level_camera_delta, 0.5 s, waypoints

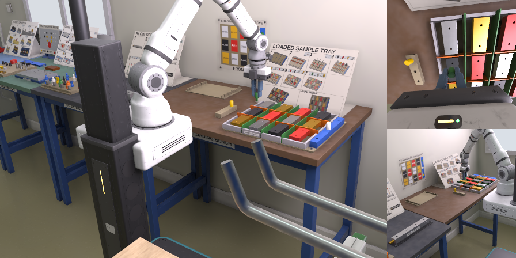R 244 562 1650, 0 100 1, 77 0 -63, 17. Base. Camera 673, -2 40 92, 100 6 0

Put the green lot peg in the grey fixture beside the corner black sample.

R674499412500500499483
